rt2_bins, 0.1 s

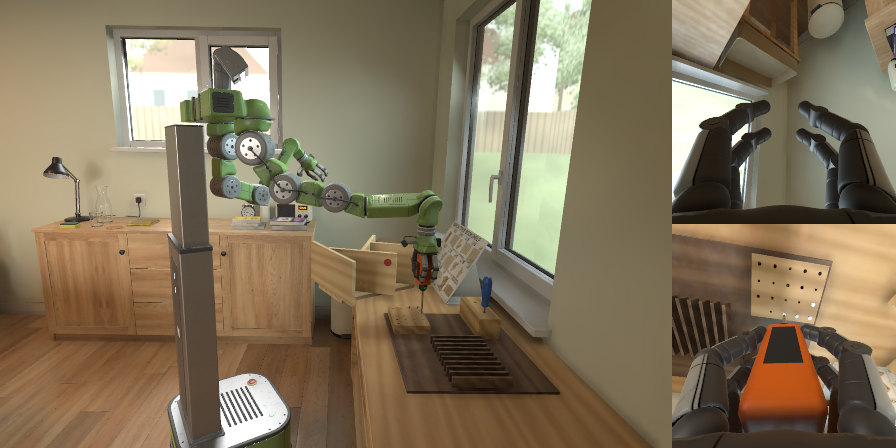R 556 -537 916, 1 0 -100, 35 94 0, 35, tips 18 -25 145, 18 25 145, -18 25 146, -18 -25 146. L 626 351 1185, 75 16 -64, -21 98 0, 30, tips 18 23 147, 18 -23 146, -18 -23 146, -18 23 146. Base. Camera -355 -1478 1362, 50 84 -20, 86 -51 1

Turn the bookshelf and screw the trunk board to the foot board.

0 128 128 127 128 128 128 215 128 128 128 128 128 128 128 128 128 128 128 128 128 128 128 128 128 128 193 128 128 128 128 128 128 128 128 128 128 128 128 128 128 128
